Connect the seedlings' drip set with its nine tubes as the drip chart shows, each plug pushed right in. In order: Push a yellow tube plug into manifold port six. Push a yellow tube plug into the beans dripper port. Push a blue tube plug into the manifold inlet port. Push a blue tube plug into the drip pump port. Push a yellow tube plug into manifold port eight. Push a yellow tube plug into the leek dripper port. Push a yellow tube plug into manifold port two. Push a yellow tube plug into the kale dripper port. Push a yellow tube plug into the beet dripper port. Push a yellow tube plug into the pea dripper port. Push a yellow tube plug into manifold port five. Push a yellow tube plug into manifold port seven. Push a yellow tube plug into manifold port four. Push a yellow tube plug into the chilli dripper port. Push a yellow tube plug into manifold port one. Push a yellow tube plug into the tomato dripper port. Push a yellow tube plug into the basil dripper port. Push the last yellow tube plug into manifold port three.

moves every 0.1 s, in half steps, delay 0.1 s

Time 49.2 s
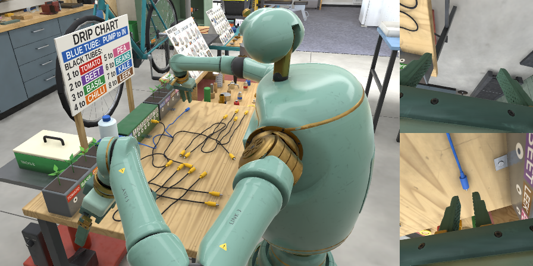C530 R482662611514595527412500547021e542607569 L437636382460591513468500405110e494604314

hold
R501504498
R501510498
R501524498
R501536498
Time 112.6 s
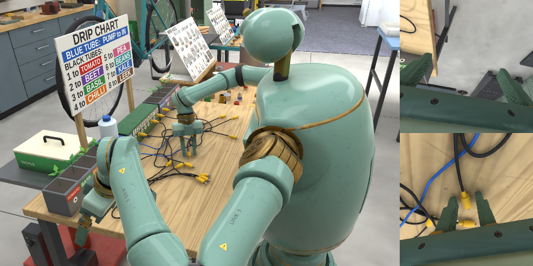C530 R487674508507595469598500520028e542615568 L437636382460591513468500405110e494604314

hold
hold
R500498500
R500488500
R502474501
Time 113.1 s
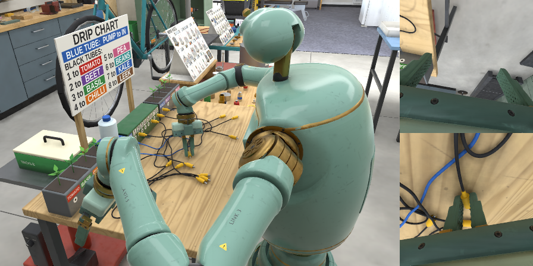C530 R487674508507595469598500521013e542615568 L437636382460591513468500405110e494604314

R500446506500506500500
R499422519500514500500
R492422551500532500500
R486440583500550500500
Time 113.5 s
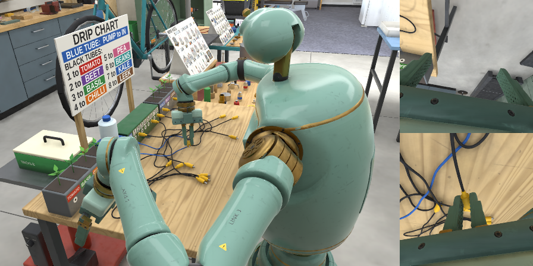C530 R486661512503595469599501512013e543609570 L437636382460591514468500405110e494604314

R482466607498566499500
R479488621498574499500
R477496625500578500500
R477498625502578501500e545486507
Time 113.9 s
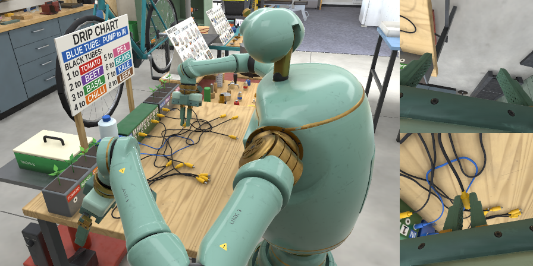C530 R482655536488595470592500461013e557604574 L437636382460591514468500405110e494604314

R478500627502578501500
R478500627500578500500
R477500625500580500500
R477500625502580501500
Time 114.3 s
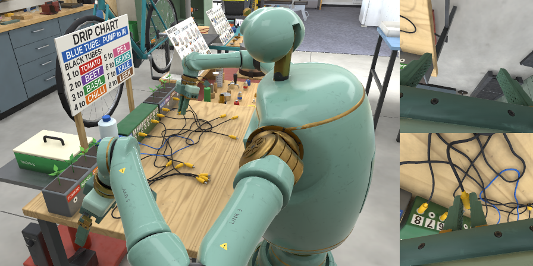C530 R477655564474595482554499416013e564601575 L437636382460591514468500405110e494604314

R477500625502578501500
R477500625502576501500
R478508618502572501500
R477518603502564501500
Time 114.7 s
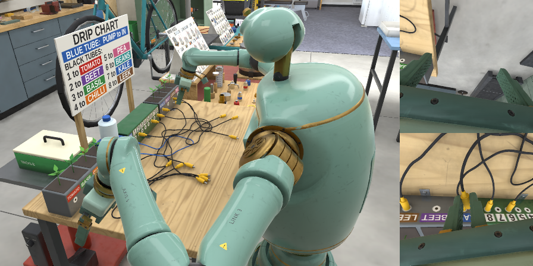C530 R472655591468595499498499400013e562602575 L437636382460591513468500405110e494604314

R479536572504544502500e457506493
R482550540504524502500
R487540516502510501500
R492524503
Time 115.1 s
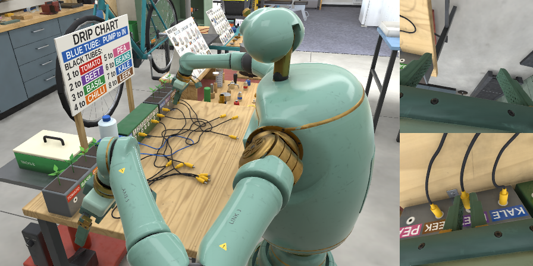C530 R468663605469595509469499405013e553603573 L437636382460591513468500405110e494604315

R496512498
hold
hold
hold
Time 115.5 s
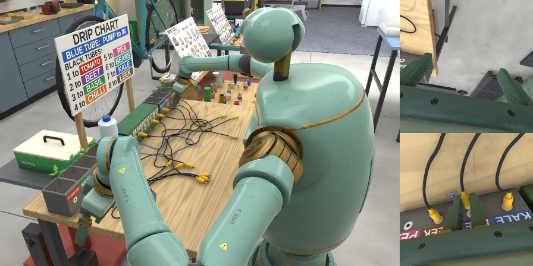C530 R468665606469595510469500405013e551605573 L437636382460591513468500405110e494604314

R501498498
hold
R498498499
R496498500
R493496501
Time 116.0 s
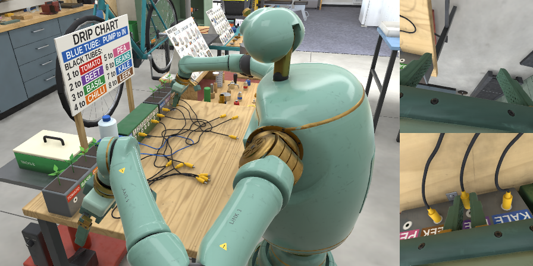C530 R467665605469595510469500405013e551605572 L437636382460591513468500405110e494604314

R491496501
R488498502
R488500504
R484500507
